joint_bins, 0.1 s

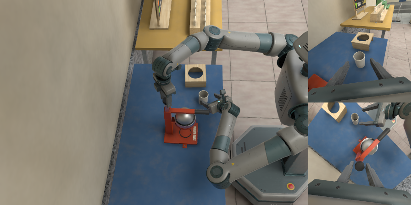R joints 109 -3 -87 49 -77 103 -158, 696 65 338, 0 0 -100, -53 85 0, 48. L joints 71 27 -90 136 -148 61 54, 471 -102 109, 36 -70 -62, -88 -47 0, 82. Torso joints 611. Base. Camera 579 901 1581, 12 -55 -83, -99 -6 -10

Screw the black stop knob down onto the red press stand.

128 128 128 128 128 128 128 62 128 128 128 128 128 128 128 164 128 128 128 128
